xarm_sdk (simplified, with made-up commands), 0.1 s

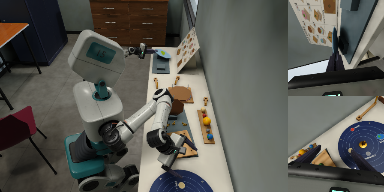R 312 -464 156, 55 -15 -82, -78 -42 -45, 128. L 720 616 70, 97 3 -26, -26 -1 -97, 4. Base. Camera -63 -821 986, 31 68 -67, 91 -42 -1
right.set_servo_cartesian([311.8, -464.2, 156.2, -151.0, -20.6, -72.8])
right.set_gripper_position(850)
left.set_servo_cartesian([719.8, 616.0, 69.9, -105.0, -0.1, -88.4])
left.set_gripper_position(24)
base.move(0.0, 0.0, 0.0)

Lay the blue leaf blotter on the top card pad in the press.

right.set_servo_cartesian([311.7, -464.3, 156.1, -151.0, -20.6, -72.8])
left.set_servo_cartesian([716.5, 612.6, 97.6, -105.1, 0.3, -88.4])
left.set_gripper_position(0)
base.move(-0.3, 0.0, 0.0)
